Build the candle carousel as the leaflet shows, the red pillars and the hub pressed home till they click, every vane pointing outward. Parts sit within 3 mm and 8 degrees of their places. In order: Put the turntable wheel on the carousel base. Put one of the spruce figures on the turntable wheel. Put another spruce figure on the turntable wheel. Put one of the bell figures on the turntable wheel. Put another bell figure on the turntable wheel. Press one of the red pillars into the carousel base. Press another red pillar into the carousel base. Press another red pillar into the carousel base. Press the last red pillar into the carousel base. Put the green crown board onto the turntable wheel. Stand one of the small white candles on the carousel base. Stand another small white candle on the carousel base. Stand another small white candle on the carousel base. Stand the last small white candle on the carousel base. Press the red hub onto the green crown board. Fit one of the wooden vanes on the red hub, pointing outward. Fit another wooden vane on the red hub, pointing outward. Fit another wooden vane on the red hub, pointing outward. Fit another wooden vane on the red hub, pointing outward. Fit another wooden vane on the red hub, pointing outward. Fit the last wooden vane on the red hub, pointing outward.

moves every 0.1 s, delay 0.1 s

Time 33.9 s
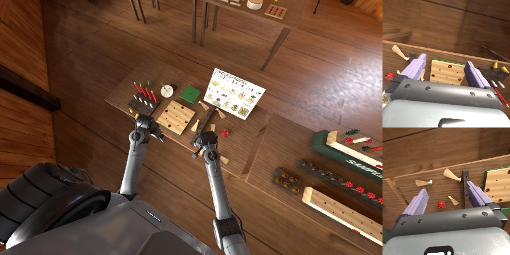C569 R520696289500600500414500551094e534646200 L446696310500600500414500551094e433648221 E530569

hold
R500494500 L501496505502500500500
R500485500 L502489513506499500500
R500474501 L503479524510498500500
R500465500 L504471534514498500500
R500464500 L504466540517498500500
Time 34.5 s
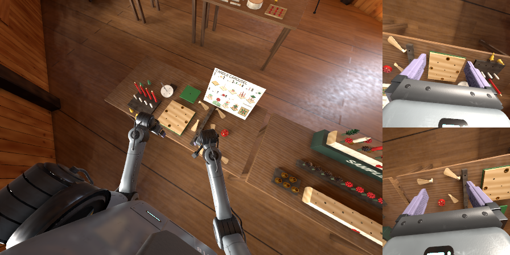C569 R520683289500600500414500551094e534646201 L448685322500598518413491548094e430648225 E530569

R500469500 L505464541518498501500
R500479500 L505463542518497501500
R500488501 L504462543519497501500
R500494500 L505462542519498501500
L505462541518498501500
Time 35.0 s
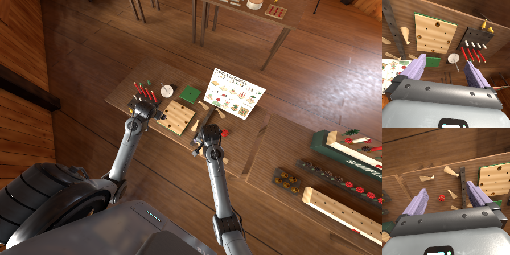C569 R520674289500600500414500551094e534645203 L450667343496588548411476538094e412647241 E530569

R500500500 L505462541518498501500
L504462541518498501500
L504461541518498501500
L506461541518498501500
L506461540518498502500
